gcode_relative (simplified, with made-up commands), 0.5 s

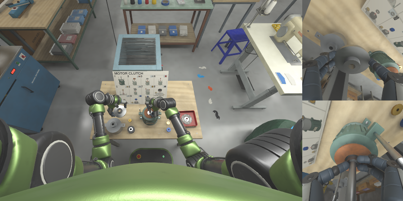R 430 9 866, -11 27 -96, -79 -61 -8, 15, tips 0 -15 127, 12 17 129, -12 17 133. L 416 219 937, -7 -5 -100, 59 -81 0, 74, tips 0 46 145, 12 -44 146, -12 -47 147. Base. Head 0 63. Camera 96 1 1714, 45 0 -89, 0 -100 0

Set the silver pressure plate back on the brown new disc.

T1 G91 G1 X0.0 Y0.0 Z-1.0 A0.0 B0.0 C0.0 S25.7
T1 M100 (thumb) 0.0 -12.7 3.9
T1 M100 (index) 0.0 9.0 0.5
T1 M100 (middle) 0.0 13.7 3.9
T2 G91 G1 X0.0 Y0.0 Z0.0 A0.0 B0.0 C0.0 S59.5
